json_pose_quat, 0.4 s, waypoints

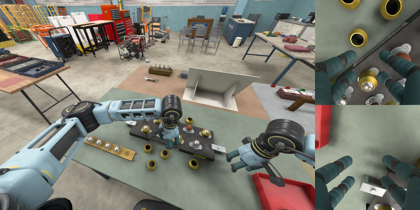R 322 -299 952, 0 -1 -100, -18 98 -1, 43, tips 18 -29 131, 19 30 131, -19 29 131, -19 -29 131. L 386 -4 953, 1 -1 -100, 80 60 0, 33, tips 19 25 131, 19 -24 131, -19 -25 131, -19 24 131. Base. Camera 135 9 1420, 72 10 -69, 14 -99 0
{"right": {"position": [0.322, -0.299, 0.952], "rotation": [0.003, 0.092, -0.996, 0.005], "gripper": 0.043, "thumb": [0.018, -0.029, 0.131], "index": [0.019, 0.030, 0.131], "middle": [-0.019, 0.029, 0.131], "ring": [-0.019, -0.029, 0.131]}, "left": {"position": [0.386, -0.004, 0.953], "rotation": [0.005, 0.449, 0.893, -0.001], "gripper": 0.033, "thumb": [0.019, 0.025, 0.131], "index": [0.019, -0.024, 0.131], "middle": [-0.019, -0.025, 0.131], "ring": [-0.019, 0.024, 0.131]}, "base": [0.000, 0.000, 0.000]}

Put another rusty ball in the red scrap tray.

{"right": {"position": [0.392, -0.141, 0.951], "rotation": [0.002, 0.183, -0.983, 0.001], "thumb": [0.018, -0.029, 0.132], "middle": [-0.019, 0.030, 0.131]}, "left": {"position": [0.363, 0.124, 0.952], "rotation": [0.001, 0.449, 0.893, 0.000], "gripper": 0.034, "ring": [-0.019, 0.025, 0.131]}}
